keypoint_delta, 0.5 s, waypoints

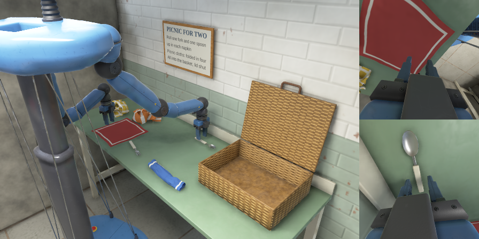R 111 906 1483, 0 100 0, -76 0 -65, 44. L -476 840 1583, 0 100 0, -49 0 -87, 40. Base. Camera 1772, -1 47 88, 100 3 0

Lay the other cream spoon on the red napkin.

R505531496496499498504499505 L500500500 B500500500
